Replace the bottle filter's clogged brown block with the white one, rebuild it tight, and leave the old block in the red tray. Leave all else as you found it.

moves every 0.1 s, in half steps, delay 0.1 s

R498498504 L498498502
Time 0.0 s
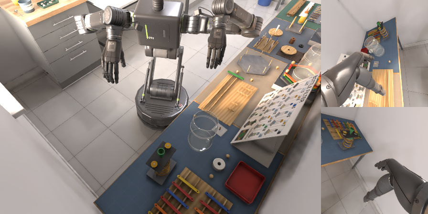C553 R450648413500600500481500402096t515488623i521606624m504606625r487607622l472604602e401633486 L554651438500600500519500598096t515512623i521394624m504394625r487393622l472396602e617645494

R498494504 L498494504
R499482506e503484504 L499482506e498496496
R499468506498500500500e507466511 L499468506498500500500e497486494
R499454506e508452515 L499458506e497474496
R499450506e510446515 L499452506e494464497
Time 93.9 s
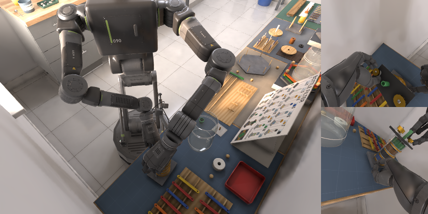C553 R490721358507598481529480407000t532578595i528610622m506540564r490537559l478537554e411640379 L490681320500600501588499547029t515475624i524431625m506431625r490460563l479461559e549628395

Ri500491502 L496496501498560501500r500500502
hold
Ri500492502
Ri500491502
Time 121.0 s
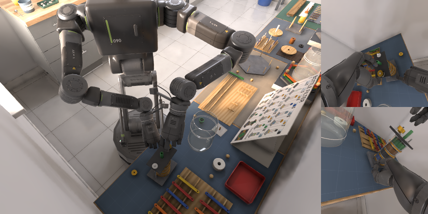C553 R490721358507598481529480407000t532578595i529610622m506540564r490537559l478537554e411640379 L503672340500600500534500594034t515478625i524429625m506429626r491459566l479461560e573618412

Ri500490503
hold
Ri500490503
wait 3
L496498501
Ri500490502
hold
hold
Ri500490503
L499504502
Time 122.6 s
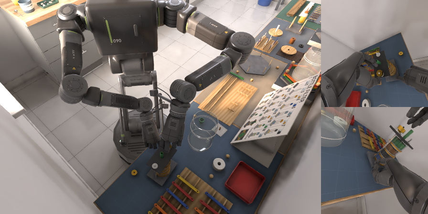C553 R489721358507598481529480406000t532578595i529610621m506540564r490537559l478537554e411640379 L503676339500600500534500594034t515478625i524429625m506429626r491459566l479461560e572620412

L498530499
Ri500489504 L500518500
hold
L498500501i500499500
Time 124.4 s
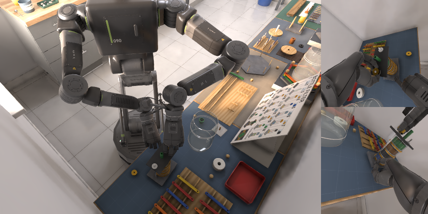C553 R490721358507598481529480406000t532578595i529610621m506540564r490537559l478537554e411640379 L503682339500600500485500599018t515470624i524436624m506437624r490460563l479461557e566628407

L496496499498382499500l501499498e417514438
Ri499488504 L498496499499382498500i499506499r500500497l500500498
L498496499501382498500l500500498e406502443
L498498501501382498500t503484495r500499497l500500498e409478446
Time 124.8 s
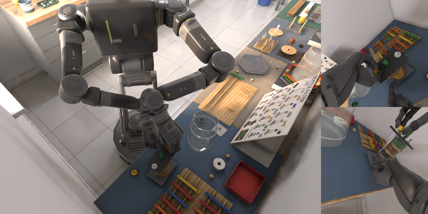C553 R489721358507598481529480406000t532578595i529610621m506540564r490537559l478537554e411640379 L503682339499600500419500558018t514470624i524437625m506437625r490460560l479460554e549631396

Ri499489504 L498498499501382498500e412452449
L500496500501382498500r500499498l500499498e417446457
L500496500500382500500e419450463
L500496500500388500500e430460475
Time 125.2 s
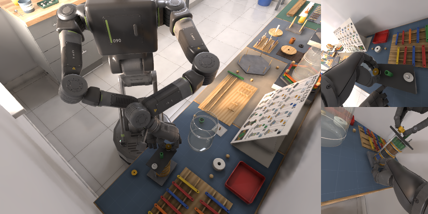C553 R489721358507598481529480407000t532578595i529610621m506540564r490537559l478537554e411640380 L503682339500600500402500482018t514470624i524437625m506437625r490459557l478459552e533622388

L500496500500426500500t504485496i499506498r500499499l500499499
L499496502500468500500
L499496502
hold
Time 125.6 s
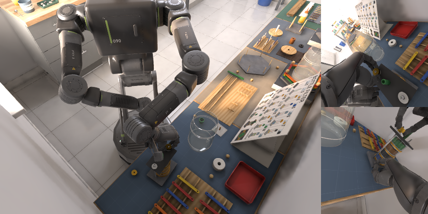C553 R489721358507598481529480407000t532578595i529610621m506540564r490537559l478537554e411640379 L503682339500600500413500451018t516470624i524436625m506437625r490458556l478458551e528620386

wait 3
L502496501
Ri499488504
hold
hold
Lt501493498i499504499m500504499e497488497
L500496500500508500500t501500500i500501500m500501500
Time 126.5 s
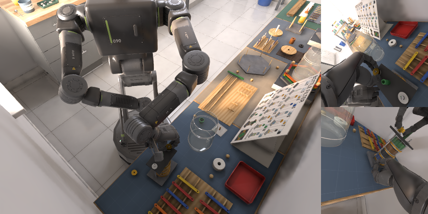C553 R490721358507598481529480407000t532578595i529610621m506540564r490537559l478537554e411640379 L503682339500600500413500451018t516470624i524436625m506437625r490458556l478458551e528619386

Ri498488503 L500496500500546500500t500501500i500499500m500499500
L499498502500586500500t500501500i500498500m500498500e549470511
L499498502500610500500t500502500i500497500m500498500
L499498502500616500500t500502500i500497500m500497500
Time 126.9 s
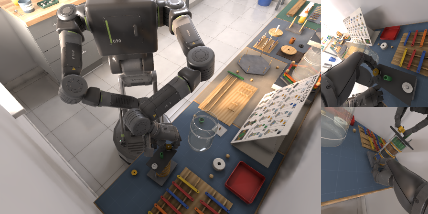C553 R490721358507598481529480407000t532578595i529610621m506540564r490537559l478537554e411640379 L503681338500600500400500508024t516473624i524434625m506434625r490458556l478458551e535614387

Ri498488504 L499498504500616500500t500503500e572464526
L499498504500616500500t500502500
L499498504500616500500
L499500502500616500500i500499500m500499500r500502502l501502502e586480548
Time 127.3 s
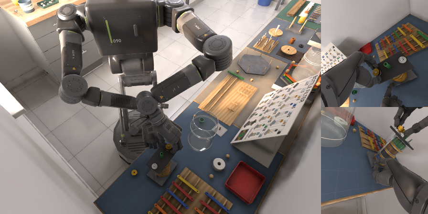C553 R490721358507598481529480407000t532578595i529610621m506540564r490537559l478537554e411640379 L503681339500600500429500571028t516475624i524432625m506432625r490458556l478458551e551608394

L499498502500616500500t499500500r500502506l500501503
L498498501500614500500l501502506e572480555
L498498501500610500500l500500504
L498498501502602501500r500500502
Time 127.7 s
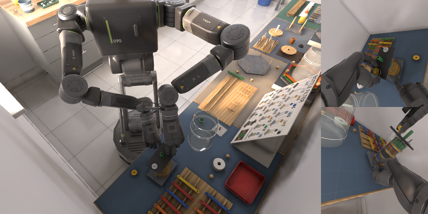C553 R490721358507598481529480407000t532578595i528610621m506540564r490537559l478537554e411640379 L503682339501600500501500600029t515475624i524431625m506431625r490460562l478460556e565604404

L499496498499572502500r500500502l500500502
Ri499487504 L501496496499534502500r500500502
Lr500500502
L498498499500500500500r500500502l500500501
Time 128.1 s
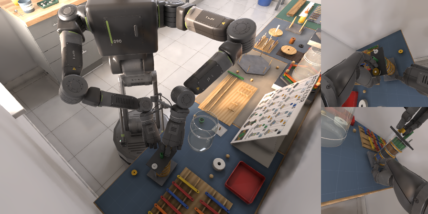C553 R490721358507598481529480407000t532578595i529610621m506540564r490537559l478537554e411640379 L504681339500600500534500594029t515475624i524431625m506431625r490460564l478460558e568603408

L498498501
hold
Lt500496500i500503500m500504500l501501501
L498498501500498500500t500495500i500505500m500505500
Lm500505500
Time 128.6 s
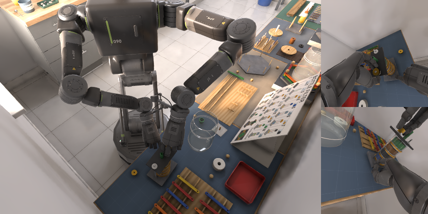C553 R490721358507598481529480407000t532578595i529610621m506540564r490537559l478537554e411640379 L504681339500600500533500594025t515473624i524433625m506433625r490460566l479461559e569603408

L498498501500498500500i500501500m500501500
Ri498487503 L498500501500486500500t501492498i499502499m500503498r500500499l500500499
Re501502502 L498500501500446500500t501486496i499505498m499506497r500500497l500500497e489526487
L498498501500408500500t502484495i499507498m499508497l501500497
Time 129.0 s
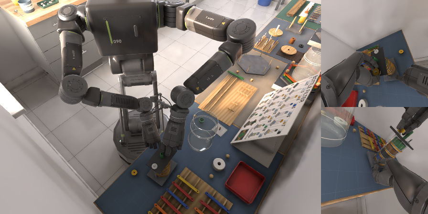C553 R490721358507598481529480407000t532578595i529610621m506540564r490537559l478537554e411640379 L504682339500600500526500597020t515471624i523435625m507435625r490460565l479461559e568605407

L498496499498388499500t502484495i499508498r500500497
Ri499487504 L499496498498386499500r500500497l501499497e434520447
L499496498499386498500
L501496498501386498500r500500497e413508445
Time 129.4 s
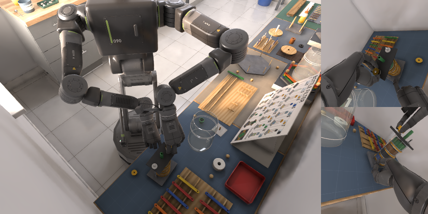C553 R490721358507598481529480407000t532578595i529609621m506540564r490537559l478537554e411640380 L503682339499600500454500589018t514470624i524437625m506437625r490460562l479460555e556610397

Ri499488504 L500496500501384498500i499506498r500500497l500500498e410508451
L500496500501386498500
Ri498487504 L500496500501386498500r500499498l500500498e420518468
L499498502501386498500e417494471
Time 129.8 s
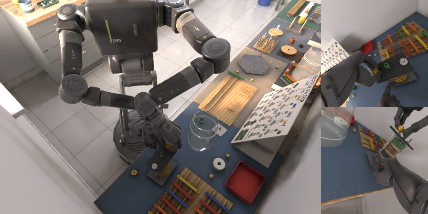C553 R490721358507598481530480407000t532578595i529610621m506540564r490537559l478537554e411640380 L503682339500600500405500530018t514470624i524437625m506437625r491460559l479460553e540613389

L500496500500386500500e421484477
L500494500500396500500r499499499l500499499
L500496500500436500500
L501496502
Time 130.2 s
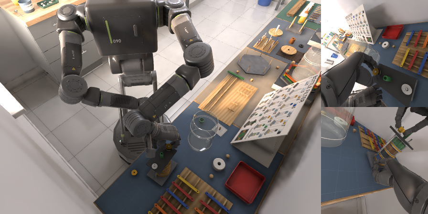C553 R490721358507598481530480407000t532578595i529610621m506540564r490537559l478537554e411640379 L503682339500600500409500459018t514470624i524437625m506437625r490459557l479459552e527613385

Lt504485495r500499499l500499499
Ri498488503 L501496502500500500500
hold
Lt503486496r500499499
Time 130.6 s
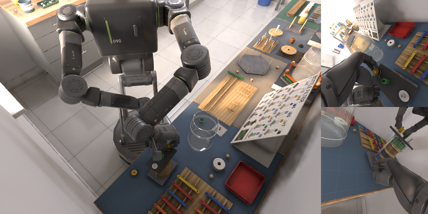C553 R490721358507598481530480407000t532578595i529609621m506540564r490537559l478537554e411640379 L503682339500600500411500455018t514470624i524437625m506437625r490458556l478458551e527613385

L500496500t501494498i499503499m500503499
L500496500498502499500t500501500i500499500m500499500r500501500
L500496500498532499500t500501500r500501501
L500496500500574500500t500501500i500498500m500498500e533470507
Ri498489504 L500498500500604500500t500502500i500498500m500498500
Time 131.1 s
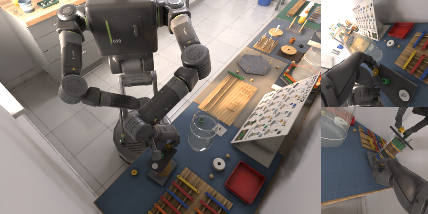C553 R490721358507598481530480407000t532578595i529609621m506540564r490537559l478537554e411640379 L503681339500600499405500468022t514472624i524435625m505435625r490459556l478458551e530611386

L499498502500614500500t500502500i500497500m500498500
L499500504500616500500t500502500i500499500e566460524
L499498504500614500500
Ri499489503 L499498502501612498500
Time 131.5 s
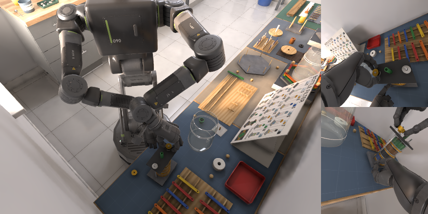C553 R490721358507598481530480407000t532578595i528610622m506540564r490537559l478537554e411640379 L503681339500600499415500553026t514474624i524433625m505433625r490459557l478458551e544603391

L499498502500612500500i500499500m500499500r500501502l500502502e581476545
L499498502502614501500r500500503l501502502
L499498502502614501500
Ri499490503 L499498502500610500500t501500500r500500502l500500502e567492551
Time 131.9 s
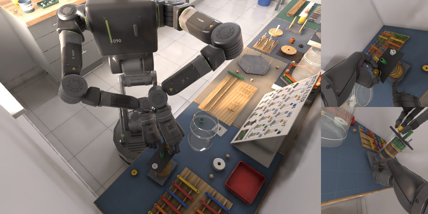C553 R490721358507598481530480407000t532578595i529609622m506540564r490537559l478537554e411640379 L503681339500600500467500595027t514475624i524432625m505432625r490459559l479460552e559599400

L499498502500604500500i500499500m501499500r500501503l500500502e547482542
L498498499499582502500r500502503l500500504
Ri499490503 L499496498499544502500r500502503
Lr500500502l500500503
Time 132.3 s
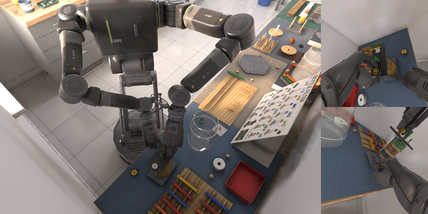C553 R490721358507598481529480407000t532578595i528609622m506540564r490537559l478537554e411640379 L503681339500600500531500595028t515475624i524432625m506431625r490460562l479460556e566596406

Lr500500502
Ll500500502
Ri499491503 Lt500501501r500500502
hold
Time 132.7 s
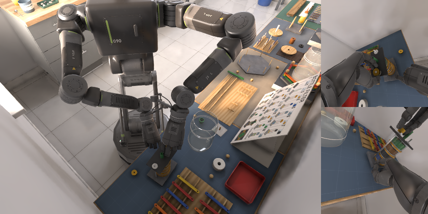C553 R490721358507598481530480407000t532578595i529609622m506540564r490537559l478537554e411640379 L504681339500600500533500595028t515475624i524431625m506431625r490461564l478460558e566596406

Lr500499501
L496500501l501501501
hold
hold
